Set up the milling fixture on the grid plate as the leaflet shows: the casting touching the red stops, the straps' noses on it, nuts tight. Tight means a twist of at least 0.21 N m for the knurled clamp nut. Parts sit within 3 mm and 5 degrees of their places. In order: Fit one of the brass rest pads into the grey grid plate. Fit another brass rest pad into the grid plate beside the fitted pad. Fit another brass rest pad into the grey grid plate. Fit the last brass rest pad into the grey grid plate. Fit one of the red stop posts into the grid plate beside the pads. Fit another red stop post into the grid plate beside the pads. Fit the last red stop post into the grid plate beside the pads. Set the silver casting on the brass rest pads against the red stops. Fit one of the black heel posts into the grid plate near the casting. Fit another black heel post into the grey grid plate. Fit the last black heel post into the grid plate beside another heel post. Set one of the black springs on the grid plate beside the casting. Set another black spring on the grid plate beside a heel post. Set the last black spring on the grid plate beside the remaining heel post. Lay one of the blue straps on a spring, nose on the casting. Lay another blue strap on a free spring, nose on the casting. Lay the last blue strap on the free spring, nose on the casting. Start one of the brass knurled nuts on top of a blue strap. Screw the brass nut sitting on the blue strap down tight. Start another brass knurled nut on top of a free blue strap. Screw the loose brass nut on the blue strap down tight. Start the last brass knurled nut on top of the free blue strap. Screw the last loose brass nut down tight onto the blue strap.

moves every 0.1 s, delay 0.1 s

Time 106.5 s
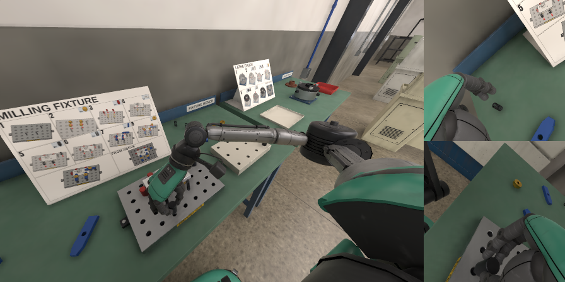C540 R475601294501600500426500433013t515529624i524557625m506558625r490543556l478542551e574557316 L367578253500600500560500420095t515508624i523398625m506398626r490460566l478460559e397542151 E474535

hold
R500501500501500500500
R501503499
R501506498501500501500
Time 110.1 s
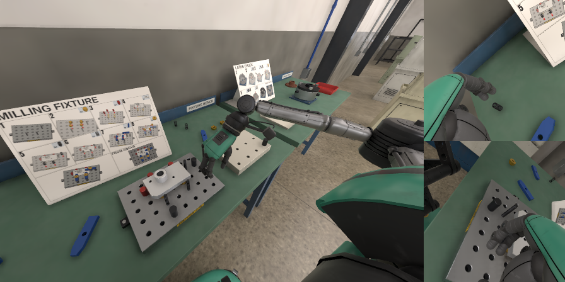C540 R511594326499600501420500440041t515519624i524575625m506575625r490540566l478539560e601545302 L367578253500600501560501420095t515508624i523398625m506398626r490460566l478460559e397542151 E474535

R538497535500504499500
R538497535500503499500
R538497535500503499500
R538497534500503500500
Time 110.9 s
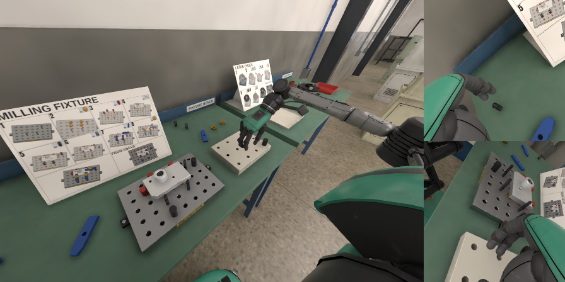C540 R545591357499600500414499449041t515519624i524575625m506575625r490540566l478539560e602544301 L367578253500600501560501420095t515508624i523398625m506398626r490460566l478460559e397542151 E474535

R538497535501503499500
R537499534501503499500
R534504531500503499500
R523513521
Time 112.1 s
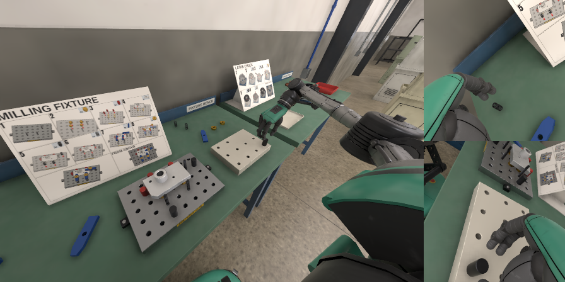C540 R566598376501600500411500454038t515520624i524573625m506574625r490540566l478539560e593547309 L367578253500600500560501420095t515508624i523398625m506398626r490460566l478460559e397542151 E474535

R500513498t500505500i500495500m500496500
R500512499m500496500
R500508500t500501500m501500500
R500504500t500508498i500495499m500497499r500500499l501500499
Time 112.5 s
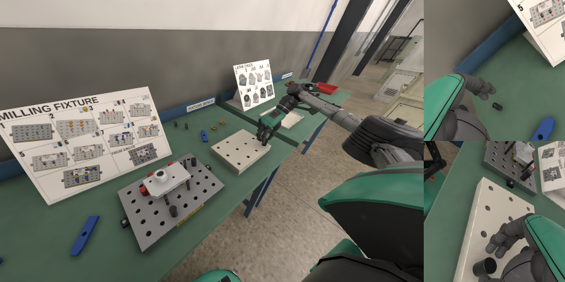C540 R566602375500600500411501455028t515525624i523568626m506569625r490540566l478539560e593548308 L367578253500600500560501420095t515508624i523398625m506398626r490460566l478460559e397542151 E474535

Rt500501500i500499500m501500500r500501500l501500500
Rt500508498i500496499m500496499r500500499l500500499
Rt501512497i499495499m500494499r500500497l500500497
Rt500498501i500502501m500499501r500500501l500500501
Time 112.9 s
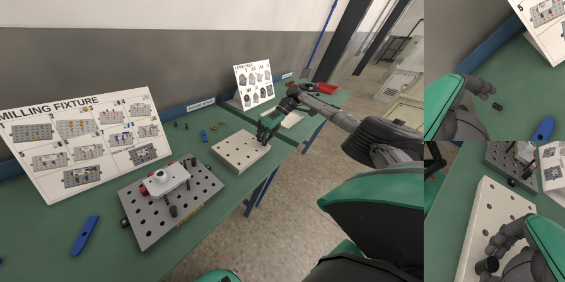C540 R566603375500600501411501455020t515530623i523564625m507567624r490540565l479539559e593548308 L367578253500600500560501420095t515508624i523398625m506398626r490460566l478460559e397542151 E474535

Ri500502500l500500501
Rt500501500i500498499m499500500r500500502
Rt501513496i499493498m499495498r500500498l500501498
Rt502522492i499489497m499490496r500500497l501500497
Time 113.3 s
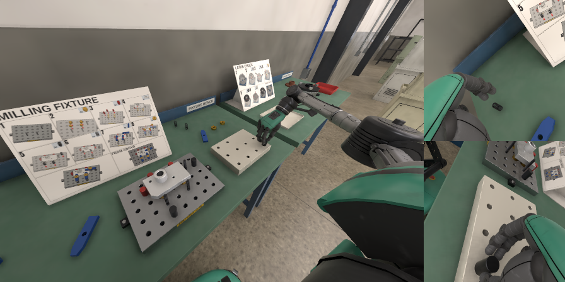C540 R566603375500600501411501455020t515530624i523564625m506566625r490540566l478539559e593548308 L367578253500600500560501420095t515508624i523398625m506398626r490460566l478460559e397542151 E474535

Rt502519494r500500497l501501497
Rt502516495i499490497r500500497l501501498
R500498500i498489497r500500497l501500498
R500490500r500500497l500500498
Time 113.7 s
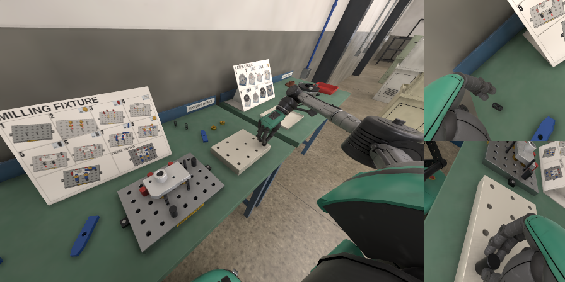C540 R566603375500600501411501455014t515534623i524563625m505562624r490540563l479540556e593548308 L367578253500600500560501420095t515508624i523398625m506398626r490460566l478460559e397542151 E474535

R498481499t502517494r500500497l500500498
R491475492500499500500
R483475483r500501497l500501498
R475482474500498500500
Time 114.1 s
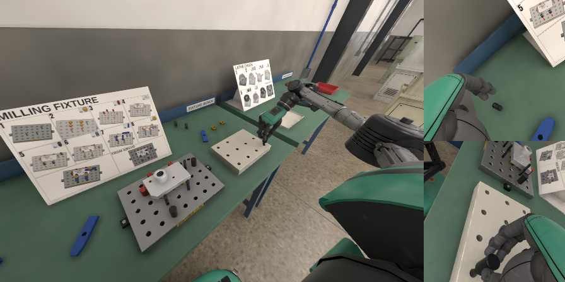C540 R564597374500600501411501454014t515534623i523563625m505562624r491540559l479540554e595546307 L367578253500600500560500420095t515508624i523398625m506398626r490460566l478460559e397542151 E474535

R468490468499497501500
R465495466499497501500r499501499l500501499
R464496465499497500500
R464496465
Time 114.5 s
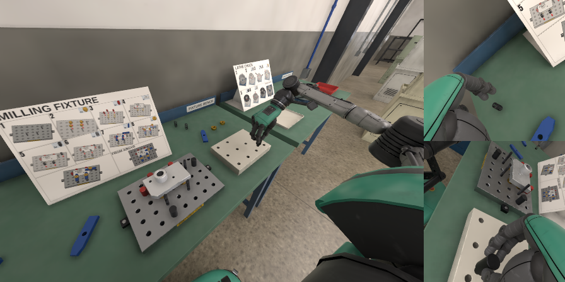C540 R551591361501600501413501451014t515534623i523563625m505562624r490541557l479541552e603544301 L367578253500600500560501420095t515508624i523398625m506398626r490460566l478460559e397542151 E474535

R464496465500498501500i499489496r500501499l500500499
R464496465500497501500
R464496465499497501500
R464496466499497501500e500496501
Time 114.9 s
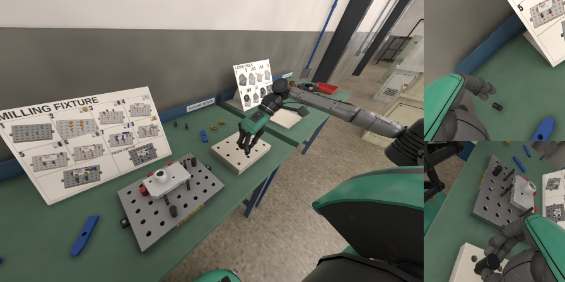C540 R536590346501600501415501448014t515534623i524562625m505562624r490542556l478542551e606542297 L367578253500600500560500420095t515508624i523398625m506398626r490460566l478460559e397542151 E474535

R465497466500497501500e498499502
R471496472500498501500e497502503
R478498479e498501503
R488498489
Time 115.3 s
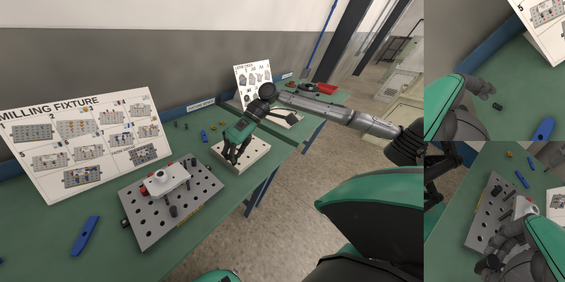C540 R522589332501600501417501444014t515534623i524562625m505562624r490542556l478542551e605542298 L367578253500600500560501420095t515508624i523398625m506398626r490460566l478460559e397542151 E474535

R496499496
hold
R500499500500499500500
hold
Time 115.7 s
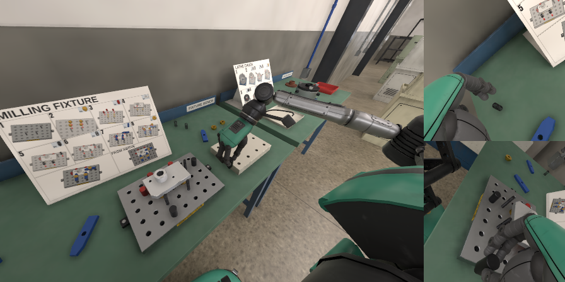C540 R519588329500600500417501444014t515533623i524562625m505562624r490542556l478542551e605542298 L367577253500600500560501420095t515508624i523398625m506398626r490460566l478460559e397542151 E474535

hold
hold
R500500500 B502494505
B504482514
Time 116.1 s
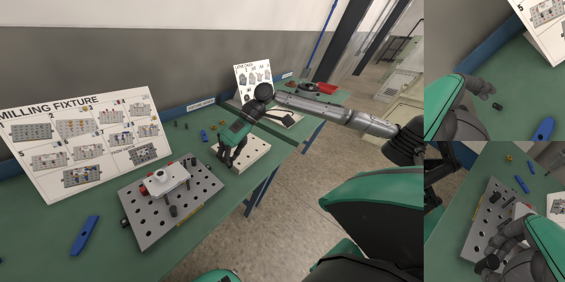C540 R519588329501600501418501443014t515533623i524562625m505562624r490542556l478542551e605542299 L367578253500600500560501420095t515508624i523398625m506398626r490460566l478460559e397542151 E474535

Rt503517494i497488496m501494498r500501500 B507468524
B510457533
B513448539
B514444543
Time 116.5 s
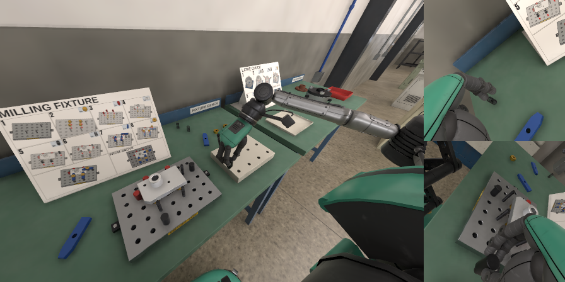C540 R518588329500600501418501443014t515533623i523562625m506562624r490543556l478542551e605542299 L367577253500600501560501420095t515508624i523398625m506398626r490460566l478460559e397542151 E474535

B515443544
B514446543
B512452538
B509461530
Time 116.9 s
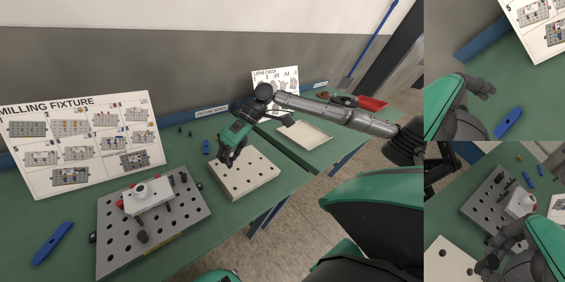C540 R518588329500600500418500443014t515533623i523562625m506562624r490543556l478542551e604542298 L367577253499600500560501420095t515508624i523398625m506398626r490460566l478460559e396542150 E474535

B506473520
B503487510
L496502497500500499500
hold
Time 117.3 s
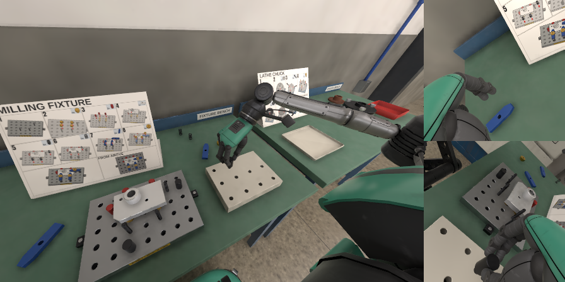C540 R518588328500600500417500444014t515533623i523562625m506562624r490543556l478542551e604542298 L367577253499600500560501420095t515508624i523398625m506398626r490460566l478460559e396542150 E474535

hold
hold
hold
hold
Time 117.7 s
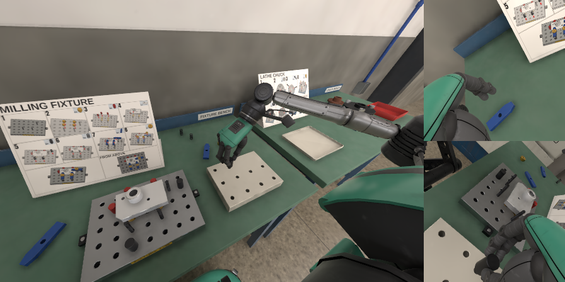C540 R518588329500600501418501443014t515533623i523562625m506562624r490543556l478542551e605542299 L367578253500600500560500420095t515508624i523398625m506398626r490460566l478460559e397542151 E474535

hold
hold
hold
hold
